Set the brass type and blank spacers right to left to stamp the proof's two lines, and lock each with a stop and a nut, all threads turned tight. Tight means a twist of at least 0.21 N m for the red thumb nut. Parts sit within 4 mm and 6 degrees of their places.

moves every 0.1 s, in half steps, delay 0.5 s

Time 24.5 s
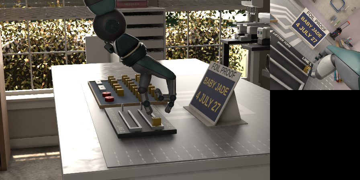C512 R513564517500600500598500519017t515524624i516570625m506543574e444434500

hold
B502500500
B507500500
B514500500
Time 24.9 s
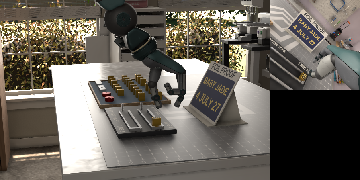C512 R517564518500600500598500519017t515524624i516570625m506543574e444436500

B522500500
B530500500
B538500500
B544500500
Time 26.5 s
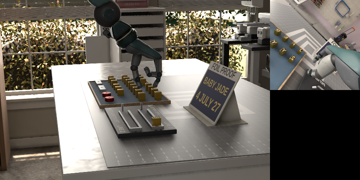C512 R504563587500600500598500519017t515524624i516570625m506543574e431436566

R499500498 B563500500
B559500500
B555500500
B550500500
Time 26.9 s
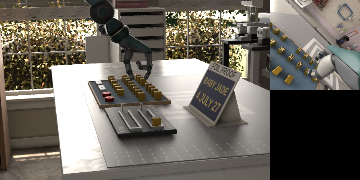C512 R498563617500600500598500519017t515524624i516570625m506543574e425436596

B543500500
B536500500
B529500500
B522500500
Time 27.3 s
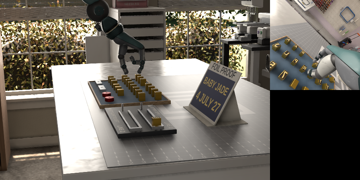C512 R493563642500600500598500519017t515524624i516570625m506543574e421436621

B514500500
B507500500
hold
hold
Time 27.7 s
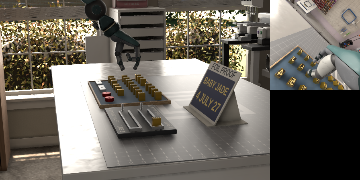C512 R491563655500600500598500519017t515524624i516570625m506543574e418436637

hold
hold
R516502502
R536506503
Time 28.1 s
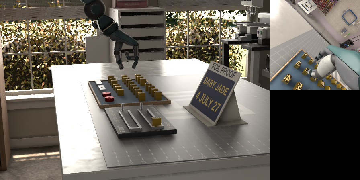C512 R490563659500600500598500519017t515524624i516570625m506543574e417436641

R551516503
R556526506
R538538504
R515544500t500499500
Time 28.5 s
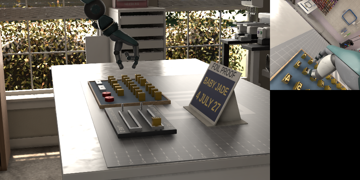C512 R491563659500600500598500519017t515524624i516570625m506543574e417437641

R501534497499498498500t500503500i500496500
R499520498t500504500
R500512500500500500500i500496500
R498508501t500503500i500496500
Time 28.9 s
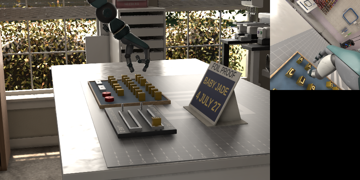C512 R502570660500600500598500519017t515524624i516570625m506543574e418448641

Rt500503500i500496500
R500500500t500503500i500495500
Rt500503500i500495500
Rt499500500i500499499
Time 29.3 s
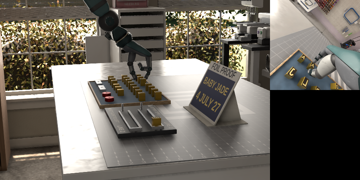C512 R502575660500600499598500519012t516528624i516566625m506543574e419454641

Rt500505499i500495498m500500499
Rt500510497i501491497m500500497
R500498500t501513496i501488496
R500486500m500500497
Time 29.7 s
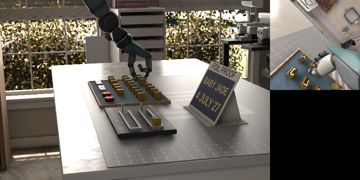C512 R502575660500600499598500519008t516530624i516562626m506543574e419454641

R498470501m500500497
R491452499m500500497
R475444497i502488496m500500497
R446458494
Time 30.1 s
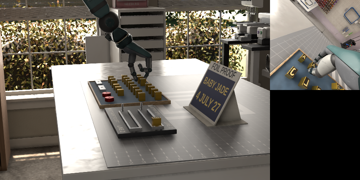C512 R502575660500600499598500519006t515531624i515561625m506543572e419454641

R422480493m500500497
R420494493
R435498494501500502500m500500497
R464500497
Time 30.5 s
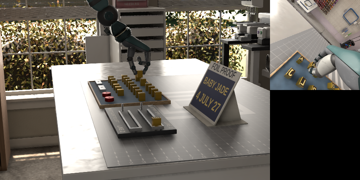C512 R499566660500600499598500519006t515531624i515561625m506544568e418444641

R489500500m500501498
hold
hold
hold
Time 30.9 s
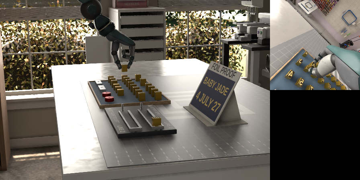C512 R484563658500600500598500519006t515531624i516561625m506544565e416433641

B496500500
B489500500
B481500500
B473500500
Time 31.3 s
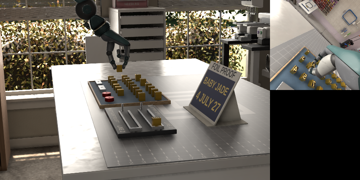C512 R482563658500600500598500519007t515531624i516561625m506545564e416432641

B466500500
B459500500
B453500500
B446500500
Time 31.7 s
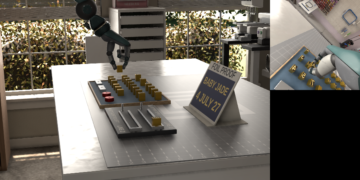C512 R483563653500600500598500519007t515531624i516561625m506545563e417432637

B441500500
B437500499
B434500499
B431500500
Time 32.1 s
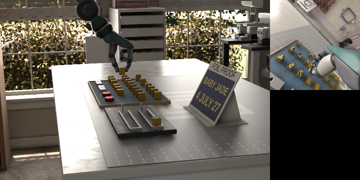C512 R487563634500600500598500519007t515531624i516561625m506545564e420432620

B429500500
B428500500
B428500500
B428500500
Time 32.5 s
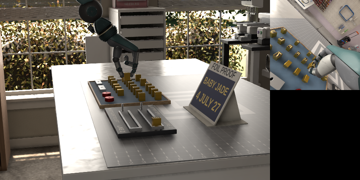C512 R492563611500600500598500519007t515531624i516561625m506545563e425432594

B430500499
B432500499
B435500500
B439500500
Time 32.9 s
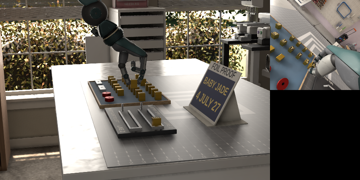C512 R498563577500600500598500519007t515531624i516561625m506545563e431432564

B445500500
B451500500
B457500500
B463500500
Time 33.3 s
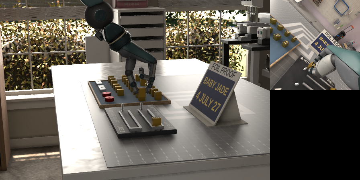C512 R503563548500600500598500519007t515531624i516561625m506545563e436432535

B470500500
B477500500
B485500500
hold
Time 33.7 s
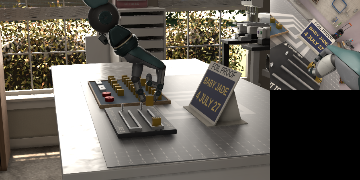C512 R507563530500600500598500519007t515531624i516561625m506545564e440432513

hold
hold
hold
hold
